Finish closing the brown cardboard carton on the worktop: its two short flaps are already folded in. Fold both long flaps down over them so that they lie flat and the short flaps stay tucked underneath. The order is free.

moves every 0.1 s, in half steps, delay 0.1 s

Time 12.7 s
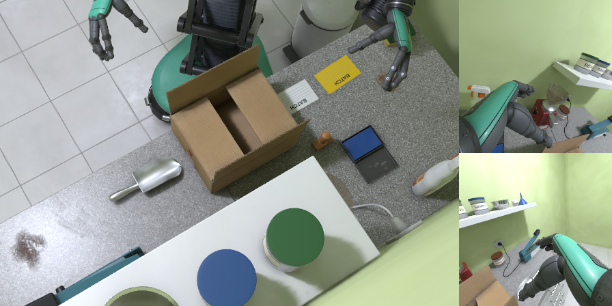C571 R453798416549560437438474426096t515488623i521606624m504606625r487607622l472604602e390827506 L591788398434550445443515581096t515512623i521394624m504394625r487393622l472396602e623848471

hold
Rt507504501i500503499m500501500
Rt537527501i501509496m500509499r500504499
Rt558557487i503525486m500522495r499513495l497504497
Rt549581467i505530479m500538483r497528485l494509493
Rt509587453i504527478m500535479r496531480l490516486
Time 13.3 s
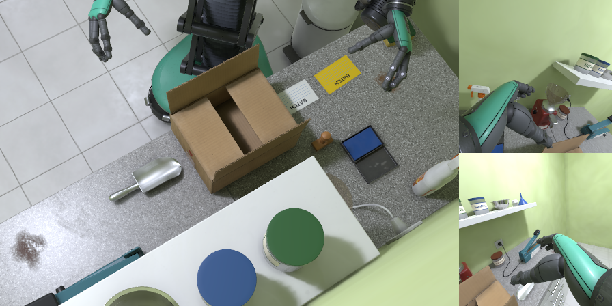C571 R453798416549560437438474426088t553513623i522615620m504617624r487612620l471605602e390827506 L591788398434550445443515581096t515512623i521394624m504394625r487393622l472396602e623848471

Rt486560464i503516485r496521484l491516485
Rt480530482i501505494l494508492
Rt489509496i500500499m501501499l498503497
Ri499480512m501489509r500496504l499502497
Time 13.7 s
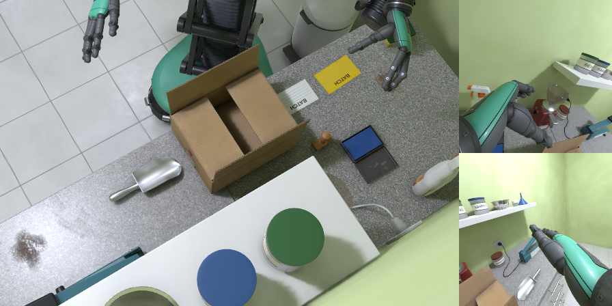C571 R453798416549560437438474426033t563599577i526641600m504651604r483642601l462619590e390827506 L591788398434550445443515581096t515512623i521394624m504394625r487393622l472396602e623848471

Rt501498502i498458512m501464516r502477513l501491505
Rt504495503i497449502m500446509r503453513l504470511
Ri498463493m500449497r503450503l506457504
Rt504497501m500470493r502464494l505465497
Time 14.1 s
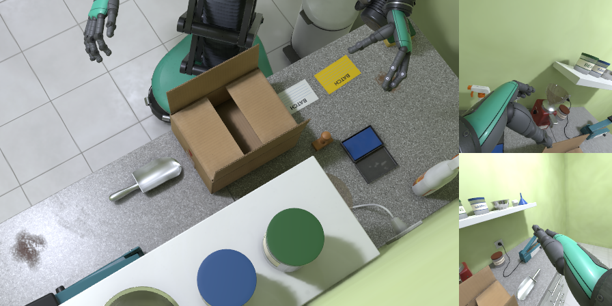C571 R453798416549560437438474426000t561599578i524598613m505615619r484617614l463607597e390827506 L591788398434550445443515581096t515512623i521394624m504394625r487393622l472396602e623848471

Ri500494497m500488496l503481494
Rt501499501i500498499m500496498r501493496
Rr500496497l501496497
R502516501497494505500r500498498
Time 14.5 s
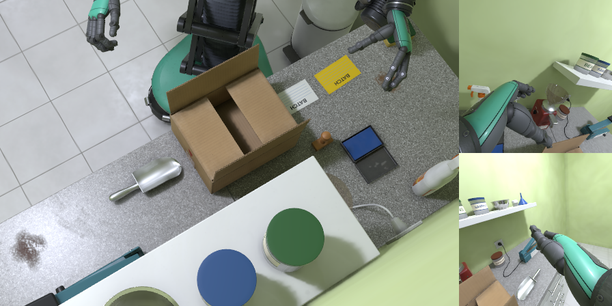C571 R453798416549560437438474426000t565596579i523581605m505585612r487580608l468571594e390827506 L591788398434550445443515581096t515512623i521394624m504394625r487393622l472396602e623848471

R507542504495482514500
R510570508494472524500
R513588511491464529500
R515598513489460531500
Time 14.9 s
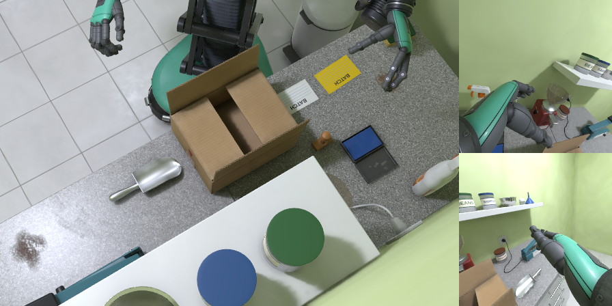C571 R454806416550563441450466421000t564596580i523580605m505584611r487578606l469569591e388829514 L591788398434550445443515581096t515512623i521394624m504394625r487393622l472396602e623849471

R520598514488458534500
R525594517488458534500
R528592520490458533500
R530588523490458533500
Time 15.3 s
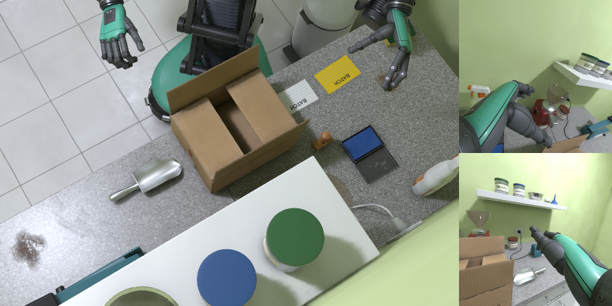C571 R458826420550571450485451414000t564596580i523580605m505584611r487578606l468569591e386827528 L591788398434550445443515581096t515512623i521394624m504394625r487393622l472396602e623849471

R535582526490458533500
R542572527490458533500
R549566525490458533500
R551554516491464529500
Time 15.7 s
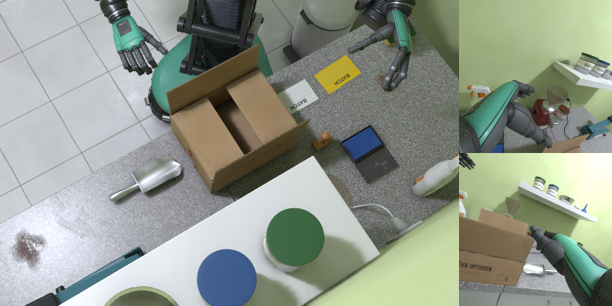C571 R466844425545580459523446419000t564596580i523580605m505584611r487578606l468569591e386828531 L591788398434550445443515581096t515512623i521394624m504394625r487393622l472396602e623849471

R546540503492472525500
R531522499496482515500
R514508499
hold
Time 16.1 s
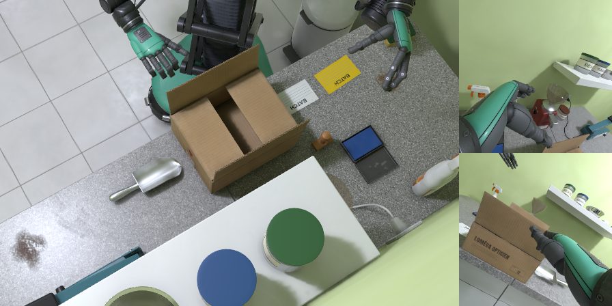C571 R474853427539585463548448430000t564596580i523580605m505584611r487578606l468569591e387834524 L591788398434550445443515581096t515512623i521394624m504394625r487393622l472396602e623849471

hold
R498498500
hold
R502498493
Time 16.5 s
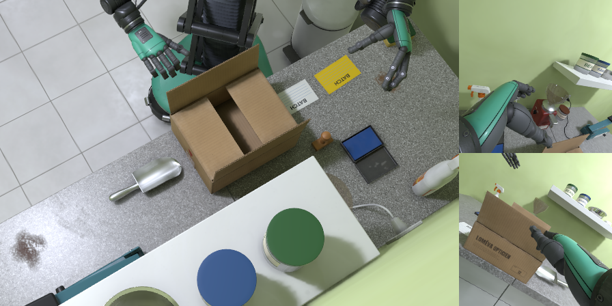C571 R475853427539585464549448430000t564596580i523580605m505584611r487578606l468569591e387834523 L591788398434550445443515581096t515512623i521394624m504394625r487393622l472396602e623849471

R515494476
R528492454498502499500
R537490440
R541492432
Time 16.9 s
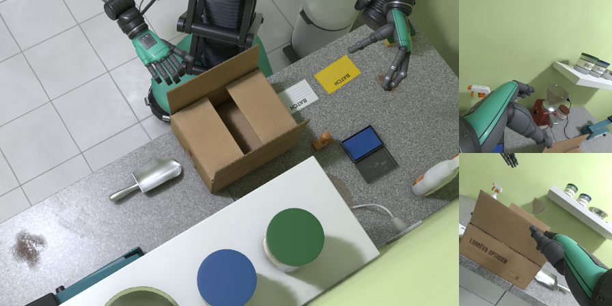C571 R478852421539584463548447430000t564596580i523580605m505584611r487578606l468569591e389838517 L591788398434550445443515581096t515512623i521394624m504394625r487393622l472396602e623849471

R545496429498502500500
R546504427496504499500
R545520429
R542538436498504499500
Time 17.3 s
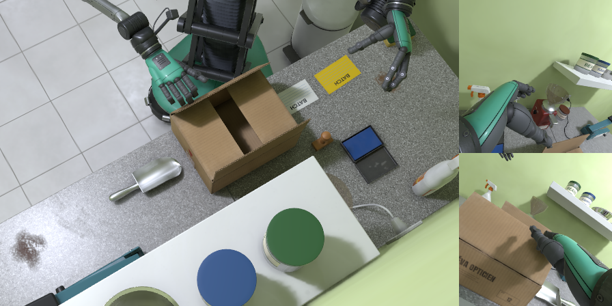C571 R488852406539584461547446430000t564596580i523580605m505584611r487578606l468569591e398847500 L591788398434550445443515581096t515512623i521394624m504394625r487393622l472396602e623848471

R533550449
R524554461e525514477
R515552476498502499500e511502487
R509544486
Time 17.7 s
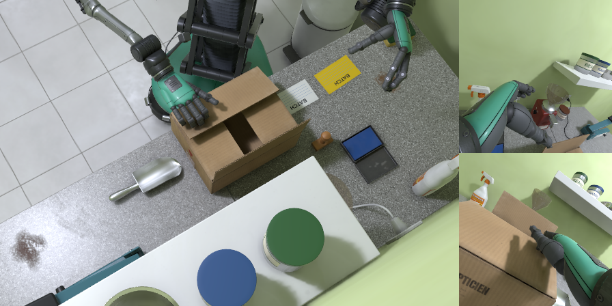C571 R494862395539583460545445430000t564596580i523580605m505584611r487578606l468569591e406852492 L591788398434550445443515581096t515512623i521394624m504394625r487393622l472396602e623848471

R503536495
R503520497
R515490492
R528468487
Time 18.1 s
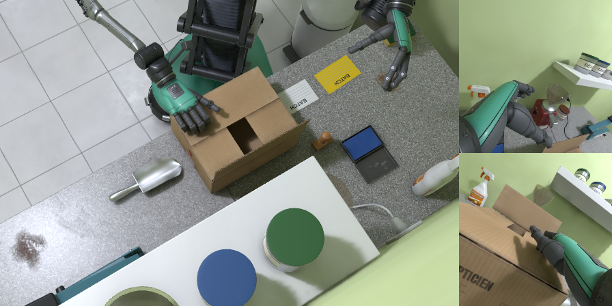C571 R495868394539583459545444430000t564596580i523580605m505584610r487578605l468569591e408853491 L591788398434550445443515581096t515512623i521394624m504394625r487393622l472396602e623849471

R541448482498498500500
R549440480
R559434480
R569432479500498500500
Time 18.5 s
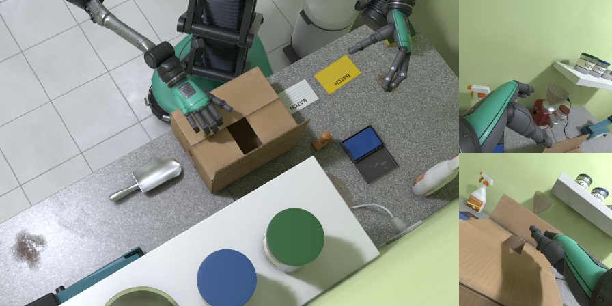C571 R504858390539583459545444431000t564596580i523580605m505584611r487579605l468569591e413851484 L591788398434550445443515581096t515512623i521394624m504394625r487393622l472396602e623849471

R581434478498496499500
R587438475
R589442470
R586446463498500499500e575454445
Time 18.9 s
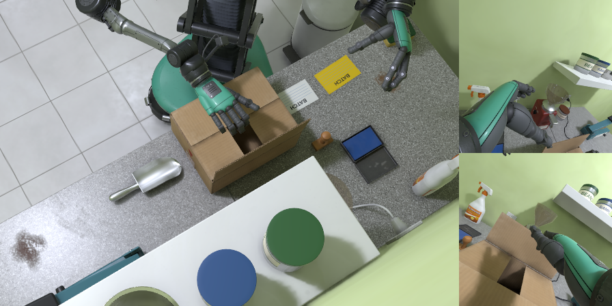C571 R521844385540582460546444432000t564596580i523580605m505584611r487579605l468569591e425846472 L591788398434550445443515581096t515512623i521394624m504394625r487393622l472396602e623848471

R576456447498502499500e564434451
R560468434497504497500e558418457
R545492429495506497500e556434468
R532514437496506499500e555472482
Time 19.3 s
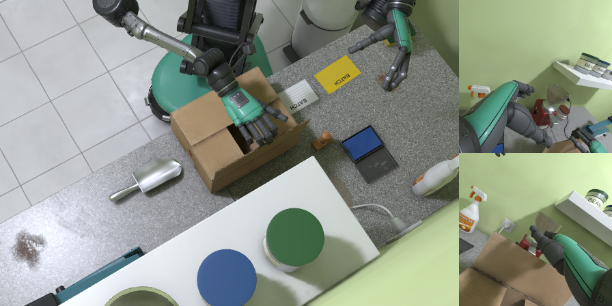C571 R537836373541581458545443432000t564596580i523580605m505584611r487579605l468569591e439833461 L591788398434550445443515581096t515512623i521394624m504394625r487393622l472396602e623848471

R521538458498504499500
R510548481
R495550503
R482540521500500500500
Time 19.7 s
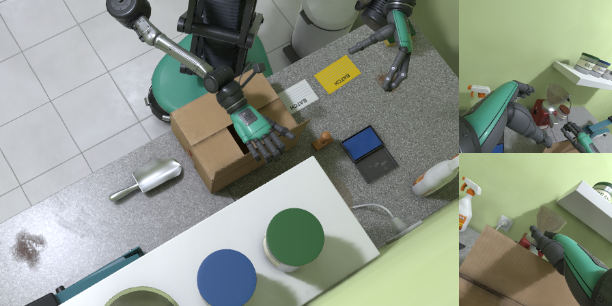C571 R541844366540581457543442431000t564596580i523580605m505584611r487579605l468569591e448831459 L592788398434550445443515581096t515512623i521394624m504394625r487393622l472396602e623849471

R471522540500498500500
R462506557502496501500
R457508568502494501500
R453516571502494501500
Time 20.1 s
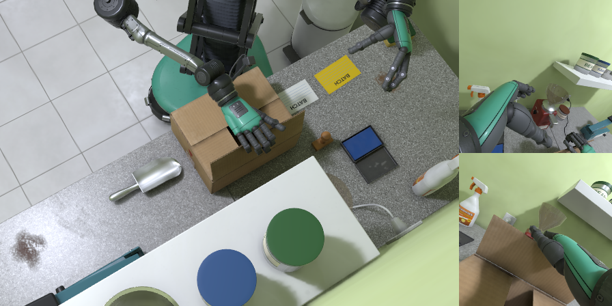C571 R535848375540581457545442432000t564596580i523580605m505584611r487579605l468569591e439837462 L591788398434550445443515581096t515512623i521394624m504394625r487393622l472396602e623849471

R455532571502494501500
R458544566504494501500
R467558551
R476562537502496501500
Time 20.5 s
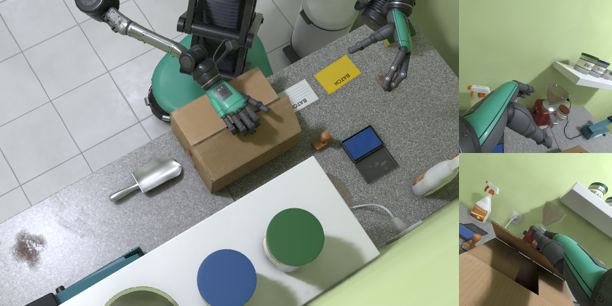C571 R526855389541582460548443433000t564596580i523580605m505584611r487579605l468569591e425842470 L591788398434550445443515581096t515512623i521394624m504394625r487393622l472396602e623849471

R487560524
R493550514e497536521
R498536507e504532516
R499522502e504518507
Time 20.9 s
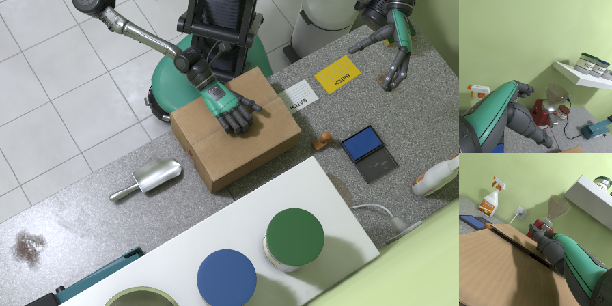C571 R523867394542582461549444433000t564596580i523580605m505584611r487579605l468569591e421849476 L591788398434550445443515581096t515512623i521394624m504394625r487393622l472396602e623849471

Re500504502
hold
R500506498m500500501
hold
R500500500m500499501r500498501
R497476503
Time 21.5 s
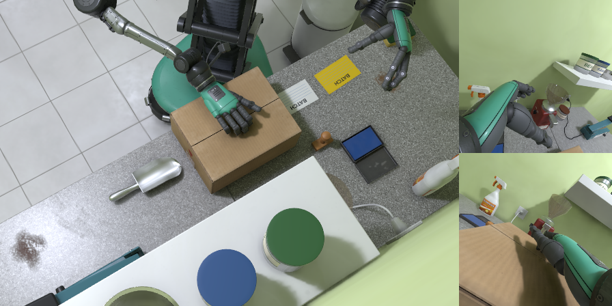C571 R523868394542582460549443434000t564596580i523580605m505585611r487579605l468569591e421851477 L591788398434550445443515581096t515512623i521394624m504394625r487393622l472396602e623849471

R494448510502498500500
R487424524
R482416537502496501500r500501500
R473418552502496501500
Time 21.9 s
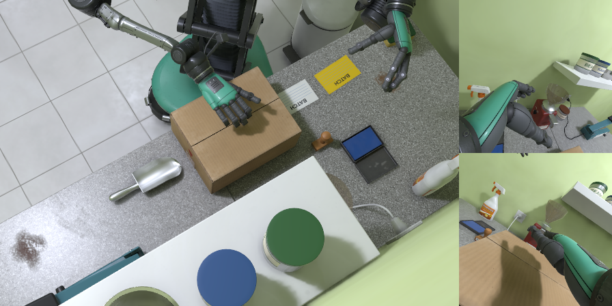C571 R521857397542582461549444434000t564596580i523580605m505584611r487577606l468569591e418847476 L591788398434550445443515581096t515512623i521394624m504394625r487393622l472396602e623849471

R470426561502494501500
R467438568502494501500
R467450568502494501500
R469460565502494501500
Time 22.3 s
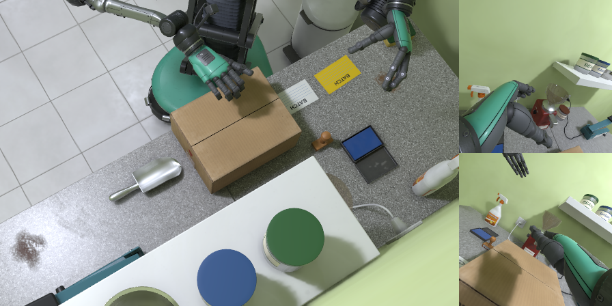C571 R515843410542583464553445435000t564596580i523580605m505584611r487578606l468569591e409838480 L591788398434550445443515581096t515512623i521394624m504394625r487393622l472396602e623849471

R472470556502494501500
R483484533
R495494512
hold
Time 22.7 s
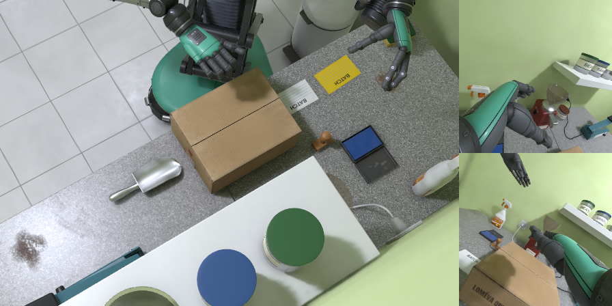C571 R510838420543584466555446436000t564596580i523580605m505584611r487578606l468569591e402834486 L591788398434550445443515581096t515512623i521394624m504394625r487393622l472396602e623849471

hold
hold
hold
hold
hold
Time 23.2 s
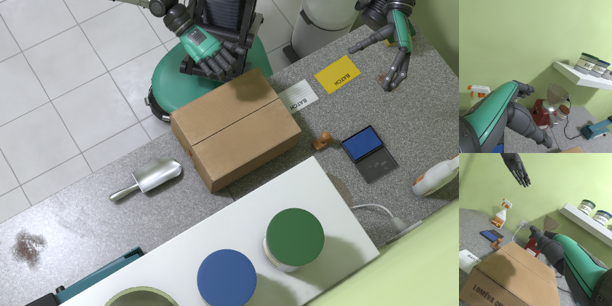C571 R510838420543584466555446436000t564596580i523580605m505584611r487578606l468569591e402833486 L591788398434550445443515581096t515512623i521394624m504394625r487393622l472396602e623849471

hold
hold
hold
hold
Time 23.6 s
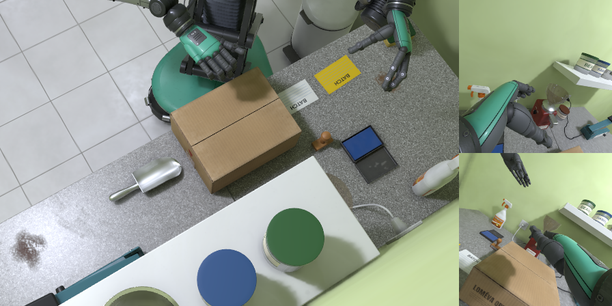C571 R510838420543584466555446436000t564596580i523580605m505584611r487578606l468569591e402833486 L591788398434550445443515581096t515512623i521394624m504394625r487393622l472396602e623849471

hold
hold
hold
hold
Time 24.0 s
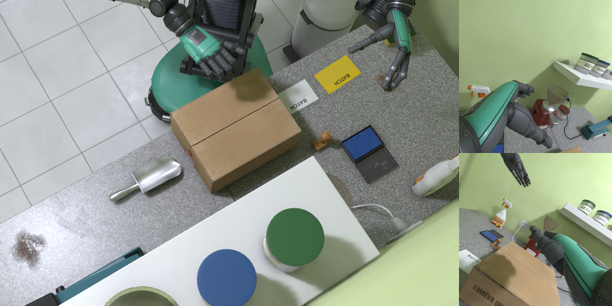C571 R510838420543584466555446436000t564596580i523580605m505584611r487578606l468569591e402833486 L591788398434550445443515581096t515512623i521394624m504394625r487393622l472396602e623849471

done
